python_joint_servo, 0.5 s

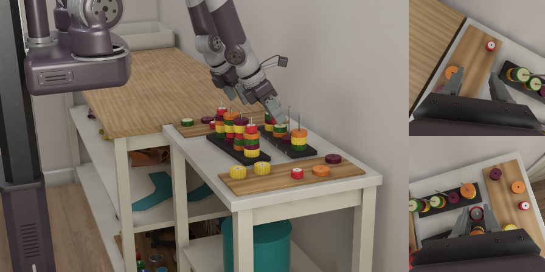R joints -13 34 58 67 -131 12 -33, 539 -111 125, 50 -4 -87, -8 -100 0, 32. L joints -3 49 38 79 -146 18 -15, 546 205 98, 48 15 -86, 31 -95 0, 58. Torso joints 906. Base. Camera -131 -1593 638, 28 90 -33, 95 -31 -4
right.servo_j([-0.231, 0.592, 1.019, 1.162, -2.288, 0.203, -0.573])
right.gripper.move(0.032)
left.servo_j([-0.046, 0.850, 0.669, 1.383, -2.542, 0.313, -0.260])
left.gripper.move(0.058)
torso.move(0.906)
base.move(0.000, 0.000, 0.000)

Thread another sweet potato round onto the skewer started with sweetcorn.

right.servo_j([-0.355, 0.818, 0.507, 1.385, -1.963, 0.177, -0.872])
right.gripper.move(0.030)
left.servo_j([0.105, 0.880, 0.766, 1.309, -2.707, 0.354, -0.147])
